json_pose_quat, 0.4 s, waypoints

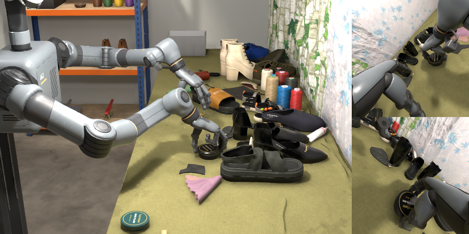R 661 35 770, 2 0 -100, 98 19 2, 72, tips 17 3 123, 28 92 125, 6 92 124, -14 43 56. L 596 204 876, -1 0 -100, -94 34 1, 96, tips 17 13 122, 29 -106 123, 6 -107 125, -13 -40 66. Camera 657 -1593 1538, -6 93 -37, 100 6 -2
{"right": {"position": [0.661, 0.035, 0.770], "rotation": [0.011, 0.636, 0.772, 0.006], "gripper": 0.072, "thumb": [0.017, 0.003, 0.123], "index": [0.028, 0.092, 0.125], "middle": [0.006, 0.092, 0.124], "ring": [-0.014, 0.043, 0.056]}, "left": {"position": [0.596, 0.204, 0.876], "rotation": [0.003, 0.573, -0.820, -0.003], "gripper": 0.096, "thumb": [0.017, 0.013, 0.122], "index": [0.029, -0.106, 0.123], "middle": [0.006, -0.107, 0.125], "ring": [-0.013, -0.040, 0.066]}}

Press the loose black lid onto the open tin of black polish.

{"right": {"position": [0.660, 0.035, 0.769], "rotation": [0.020, 0.616, 0.787, 0.017], "gripper": 0.057, "thumb": [0.018, 0.023, 0.123], "index": [0.027, 0.083, 0.125], "middle": [0.006, 0.082, 0.123], "ring": [-0.013, 0.043, 0.056]}, "left": {"ring": [-0.013, -0.040, 0.067]}}
